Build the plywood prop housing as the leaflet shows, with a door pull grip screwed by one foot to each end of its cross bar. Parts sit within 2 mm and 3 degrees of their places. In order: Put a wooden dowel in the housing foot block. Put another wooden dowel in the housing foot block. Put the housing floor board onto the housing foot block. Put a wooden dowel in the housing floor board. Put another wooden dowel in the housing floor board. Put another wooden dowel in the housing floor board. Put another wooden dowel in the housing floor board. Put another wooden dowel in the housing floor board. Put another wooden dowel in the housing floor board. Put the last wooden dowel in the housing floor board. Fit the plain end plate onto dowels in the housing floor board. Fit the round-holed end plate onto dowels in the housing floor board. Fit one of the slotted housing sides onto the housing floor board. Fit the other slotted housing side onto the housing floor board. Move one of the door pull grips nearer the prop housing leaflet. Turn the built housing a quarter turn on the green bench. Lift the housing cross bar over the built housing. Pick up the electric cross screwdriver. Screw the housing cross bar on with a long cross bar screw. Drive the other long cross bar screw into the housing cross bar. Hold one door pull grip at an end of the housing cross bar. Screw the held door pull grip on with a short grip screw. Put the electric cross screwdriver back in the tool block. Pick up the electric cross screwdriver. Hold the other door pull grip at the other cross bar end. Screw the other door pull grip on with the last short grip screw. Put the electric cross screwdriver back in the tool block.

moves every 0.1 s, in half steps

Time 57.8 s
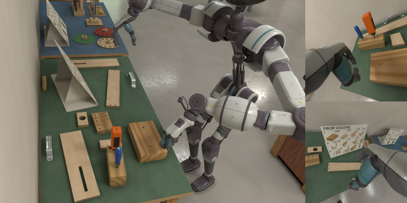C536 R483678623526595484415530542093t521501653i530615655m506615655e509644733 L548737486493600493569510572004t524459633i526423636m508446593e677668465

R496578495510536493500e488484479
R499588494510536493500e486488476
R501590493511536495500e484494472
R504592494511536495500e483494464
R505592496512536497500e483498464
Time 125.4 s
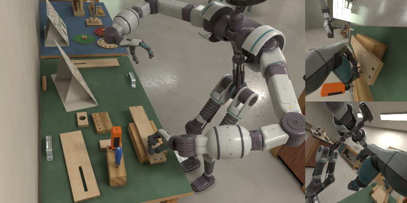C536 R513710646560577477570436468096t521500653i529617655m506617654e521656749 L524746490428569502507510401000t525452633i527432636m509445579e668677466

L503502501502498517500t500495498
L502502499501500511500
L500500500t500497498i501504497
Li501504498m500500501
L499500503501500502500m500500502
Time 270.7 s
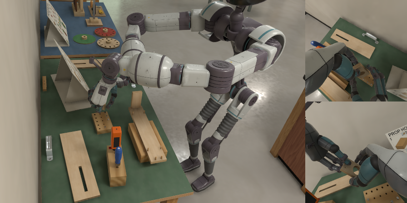C536 R461719533478556420403482514065t522515653i530600655m506600655e496671685 L461711525494581558522444580012t522458652i529425654m506425654e585641495

hold
Rt500502500
R503492510 L503498488500504500500
R508480530 L506494466497512499500
R515466546502498504500t500504500i500497500m500496500 L512492447494520501500
R523460553508492507500t500507500i500494500m500493500e502464559 L518492440492530502500e518494482
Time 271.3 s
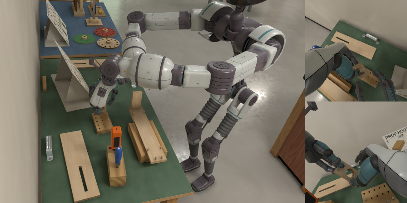C536 R463715538478556420403481513066t521515653i530602655m506601655e497670690 L462710519498582557529446579012t522458652i529425654m506425654e586641494

R535464541514484511500t500510500i500491500m500490500e500456551 L523496442490536503500e522494481
R545472516519478516500t500504500i500495500m500495500e499458529 L526496452491538504500e525498477
R562486490522474518500t500503500i500494500m500495500e496466502 L527500469494538505500e528504475
R576494473522474518500t500503500i500496500e492472479 L532504478495538504500e532506474
R589498459522474518500e489474463 L535504490496538506500e532504474
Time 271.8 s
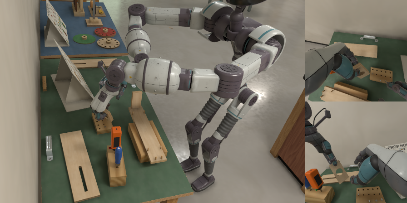C536 R477710541483566426406467492048t521523653i530592655m506591655e496660695 L470710508513586549556453568012t522458652i529425654m506425654e593641488

R597500453524474517500i500497500e488476448 L537502498496538506500
R603498451522474518500t501509499i500493499m500496499e488474439 L539498503496540506500
R604500452522476518500t500501500i500500499m501500500e489474432 L542500504498540505500t501482494
R604498452521478516500m500501500e491472427 L543498506499538507500
R605500452521476516500i500504500m500502500e495470420 L544496508499538507500
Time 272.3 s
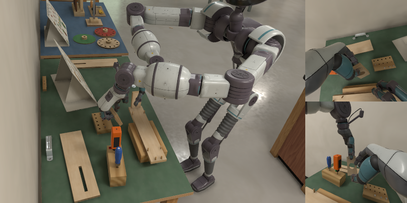C536 R503710530486577437417456465041t522527653i530589654m506590654e493654679 L480710508524589539579458546012t521458652i529425654m506425654e603642481

R604500454521476516500e498468417 L547494506501538506500
R605498456521476516500e500464413 L549492505501538506500
R605496456522476518500e505458409 L549492505501538506500
R605494456522474518500e511452404 L551490504501540506500
R600494459522474518500e515448406 L551488500501540506500
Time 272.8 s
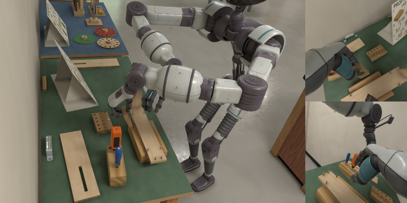C536 R530710519485585449436453440044t521526653i530590654m506590654e494644656 L493708510530591529592464516012t521458652i529425654m506425654e614643475

R595498463524474517500e518448409 L554490496501538506500
R588494467525476519500e524444411 L553484490502538508500
R583494469525476519500e526442416 L554484487502538508500
R571496473521476516500e529446426 L554484483502538508500
R558498477518480514500e525454441 L556484478502538508500
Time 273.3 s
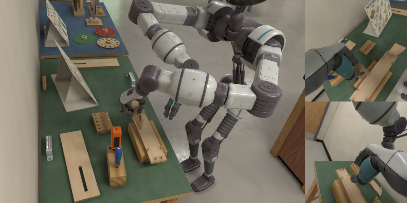C536 R551710512480591463457458420044t521526653i530590654m506590654e500631634 L506705507531593519595471486012t521458652i529425654m506425654e626645469

R540496485513486509500e520464459 L553482472502538508500
R524496491508490507500 L553482468502538508500
R513500496504494503500 L553486463502538508500
R507500497503496501500 L553486457502538508500
L552486451503538510500
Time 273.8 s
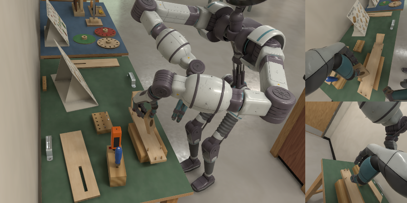C536 R558709509477592468468462413044t521526653i530590654m506590654e504626627 L521701498527596508585480451012t521458652i529425654m506425654e639648465

L552490446503538510500e540504492
R500500500 L551494440503538510500e539502493
L549496436503538510500
L548504435501538511500
L545510432502536513500
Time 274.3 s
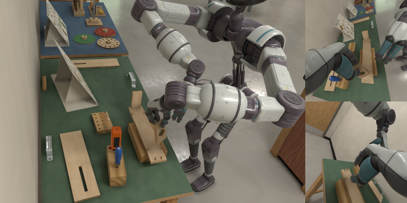C536 R559709509477592469469463413044t521526653i530590654m506590654e504626627 L534700482518598502565489425012t521458652i529425654m506425654e649650463

L542516431502536513500
L540526430502536513500e517512498
L532532438502536514500e511512499
L526542448501534515500e507518501
L518550465500528513500e507520501
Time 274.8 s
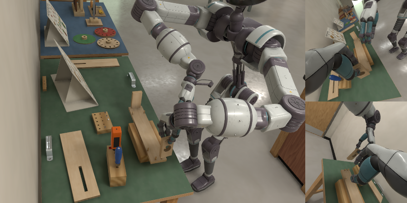C536 R559709509477592469469463413044t521526653i530590654m506590654e504626627 L543707466504600500539499408012t521458652i529425654m506425654e654655463

L509554482500518509500
L504550494502508504500
L499534498
L500520500
L501512502498500501500
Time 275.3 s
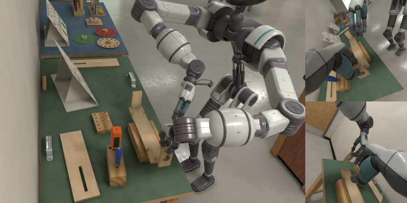C536 R559709509477592469469463413044t521526653i530590654m506590654e504626627 L544718463500600501531501405012t521458652i529425654m506425654e654659463

hold
L500502500
hold
hold
hold
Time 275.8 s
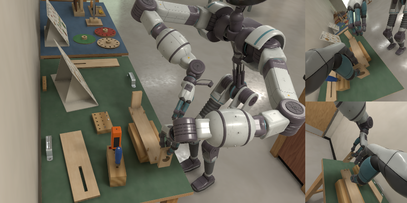C536 R559709509477592469469463413044t521526653i530590654m506590654e504626627 L544719464499600500531501405012t521458652i529425654m506425654e655660463

L494500514
L486500527501500497500
L482500535
L481500538
L483500539502500499500e487498502
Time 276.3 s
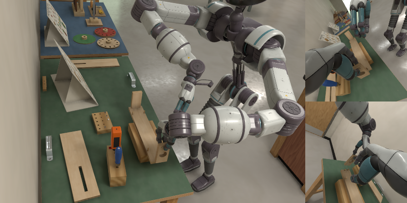C536 R559709509477592469469463413044t521526653i530590654m506590654e504626627 L540719470500600501531500405012t521458652i529425654m506425654e652660464

L484500536e487498502
L484500532e487500502
L487506528502500499500e487506502
L492508515e492504502
L496512506
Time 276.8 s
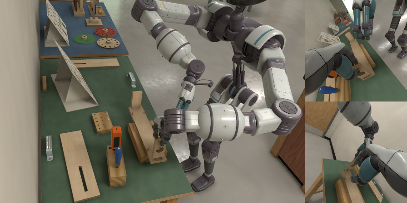C536 R559709509477592469469463413044t521526653i530590654m506590654e504626627 L537720478501600502531501405012t521458652i529425654m506425654e649661464

L500512500
L500510500t501483495m500508497
hold
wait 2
L501500497
L502492499
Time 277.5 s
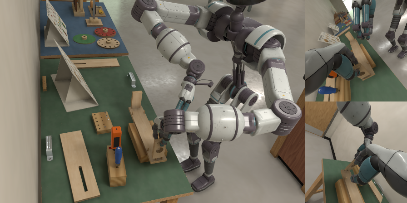C536 R559709509477592469469463413044t521526653i530590654m506590654e504625627 L537720478501600502531501405012t521458653i529426654m505426654e649661464

L507492501
L514496502
L512504503
L505508502
L500510500
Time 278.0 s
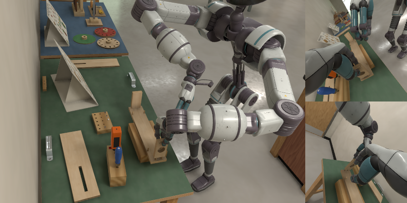C536 R559709509477592469469463413044t521526653i530590654m506590654e504625627 L539720478501600502531501405012t521459653i529426654m505426654e652661464

L499510498
L499510498
L502512499
hold
hold
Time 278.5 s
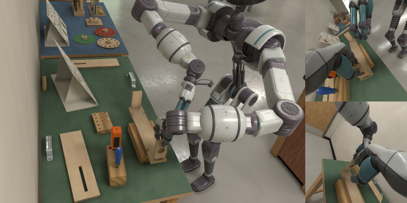C536 R559709509477592469469462413044t521526653i530590654m506590654e504625627 L539721478501600502531502405012t521459653i529426654m505426654e652662464

hold
L500510500
L500512500
L500518500
L501520497
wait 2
L500506500
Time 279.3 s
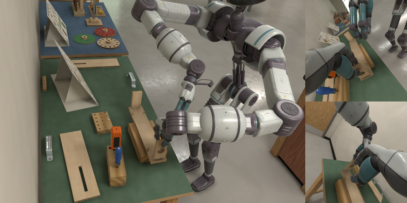C536 R559709509477592469469462413044t521526653i530590654m506590654e504625627 L539722478501600502531502405012t521459653i529426654m505426654e652662464

L500498500t501486496i500509497m501505498
L500498500t500495499i500503499m500502499
Lt500500499i500499500m500499500
Lt500501500
Li500499500m500499500
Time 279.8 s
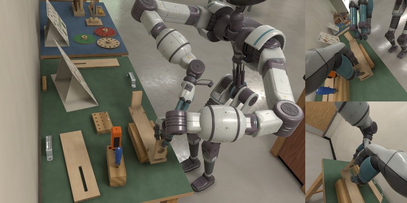C536 R559709509477592469469463413044t521526653i530590654m506590654e504625627 L539722478501600502531502405015t521460653i529425654m506425654e652662464

Lt500501500i500499500
L500500500t500502500i500497500m500497500
Lt500507500i500493500m500493500
Lt501510500i500490500m500490500
Lt501511500i500488500m500489500
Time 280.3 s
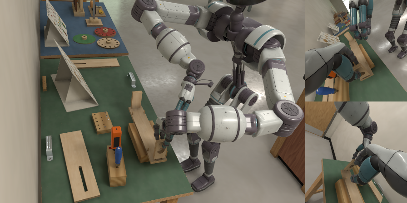C536 R559709509477592469469463413044t521526653i530590654m506590654e504625627 L539721478501600502531502405032t521469653i529416654m506416654e652662464

Lm500492500
hold
hold
hold
L500496500
L500480500e501486497
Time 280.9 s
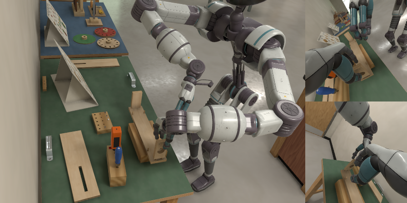C536 R559709509477592469469463413044t521526653i530590654m506590654e504625627 L539721478501600502531502405044t521474653i529410654m505410654e652662464

L500464500e503480496
L500460496503498501500e505484497
L501466493506494504500
L500482487509488505500
L501498484513486505500
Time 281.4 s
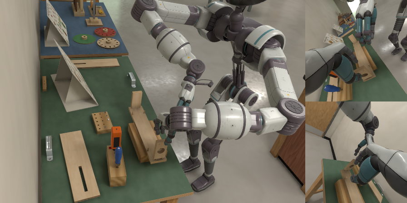C536 R559709509477592469469463413044t521526653i530590654m506590654e504625627 L539713477499600506536506407044t521474653i529410654m505410654e654659464

L500508482515484504500
R500500500 L501508479513484505500
L502508481514484506500
L502506481514484506500
L503508483514482506500
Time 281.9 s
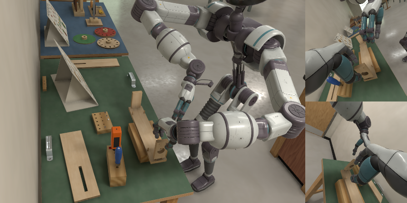C536 R559709509477592469469463413044t521526653i530590654m506590654e504626627 L539715472492598519548520415044t521474653i529410654m505410654e659663463

R498502496 L503506483514482506500
R494506483 L502508481514484506500
R488512466 L500506482513484505500
R482516453e509510473 L501508484511486504500e518504500
R478518446e512510470 L500506487509488505500e515500499
